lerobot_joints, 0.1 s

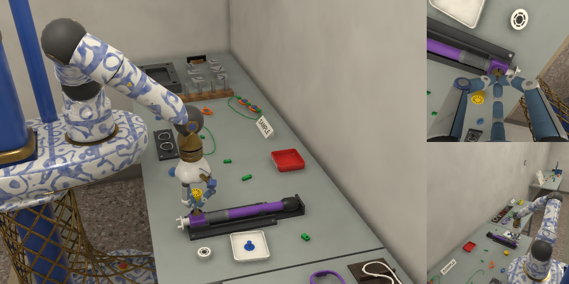R joints 100 51 55 121 -64 45 -167, 280 -321 85, -1 0 -100, -96 26 0, 5, tips 0 -12 144, 8 5 143, -9 5 143. Torso joints 559. Base. Camera 47 -1231 819, 26 82 -50, 94 -33 -5
{"j1.pos": 99.8, "j2.pos": 51.3, "j3.pos": 54.9, "j4.pos": 120.7, "j5.pos": -64.3, "j6.pos": 45.5, "j7.pos": -167.2, "grip.pos": 3, "thumb_x.pos": 0.0, "thumb_y.pos": -12.0, "thumb_z.pos": 143.9, "index_x.pos": 7.7, "index_y.pos": 4.6, "index_z.pos": 142.7, "middle_x.pos": -8.6, "middle_y.pos": 5.1, "middle_z.pos": 142.9, "t1.pos": 558.7, "forward.pos": 0.0, "left.pos": 0.0, "turn_left.pos": 0.0}

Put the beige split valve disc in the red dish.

{"j1.pos": 99.9, "j2.pos": 51.4, "j3.pos": 55.0, "j4.pos": 120.6, "j5.pos": -64.2, "j6.pos": 45.5, "j7.pos": -167.3, "grip.pos": 12, "thumb_x.pos": 0.0, "thumb_y.pos": -17.6, "thumb_z.pos": 146.5, "index_x.pos": 15.4, "index_y.pos": 8.6, "index_z.pos": 146.7, "middle_x.pos": -15.3, "middle_y.pos": 9.1, "middle_z.pos": 146.7, "t1.pos": 558.7, "forward.pos": 0.0, "left.pos": -0.1, "turn_left.pos": 0.0}
